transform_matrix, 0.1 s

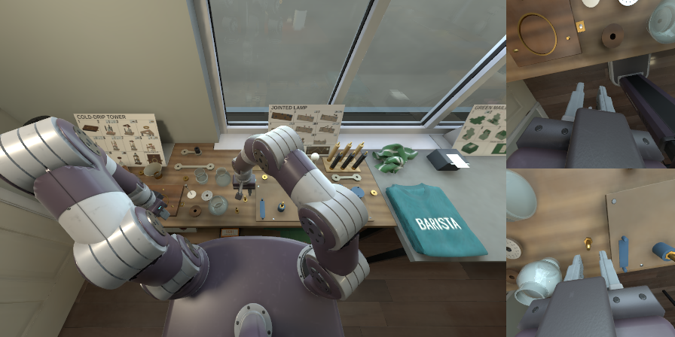R 390 38 97, 0 -1 -100, 0 -100 1, 32. L 259 364 161, 0 -2 -100, -38 -93 2, 26. Base. Head 0 54. Camera 15 3 816, 58 0 -81, 0 -100 0
right matrix: 1.000 -0.004 -0.002 0.390 -0.004 -1.000 -0.014 0.038 -0.002 0.014 -1.000 0.097; gripper: 0.032
left matrix: 0.926 -0.378 -0.002 0.259 -0.378 -0.926 -0.017 0.364 0.005 0.017 -1.000 0.161; gripper: 0.026
base: 0.000 0.000 0.000
head: -0.001 0.948

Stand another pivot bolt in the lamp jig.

right matrix: 1.000 0.000 0.004 0.391 0.000 -1.000 -0.006 0.043 0.004 0.006 -1.000 0.082
left matrix: 0.939 -0.345 -0.003 0.252 -0.345 -0.939 -0.001 0.405 -0.002 0.002 -1.000 0.156
